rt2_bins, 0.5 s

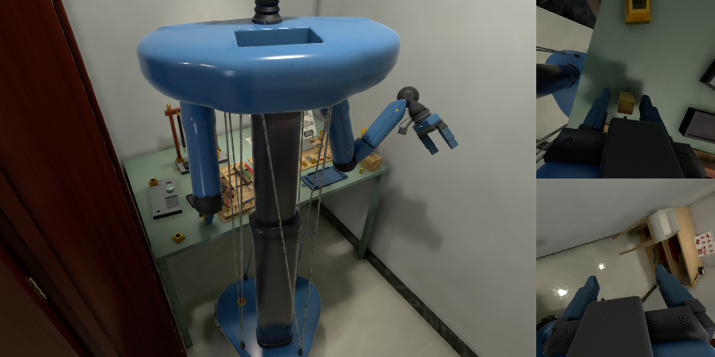R -3 -636 1222, -61 -47 -64, -71 -3 70, 94. L 170 265 837, -13 22 -97, 86 50 0, 50. Base. Camera -889 134 1851, 78 -11 -61, -15 -99 -1

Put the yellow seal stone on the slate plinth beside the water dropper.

0 128 128 128 128 128 128 0 128 128 129 128 128 127 255 128 128 128
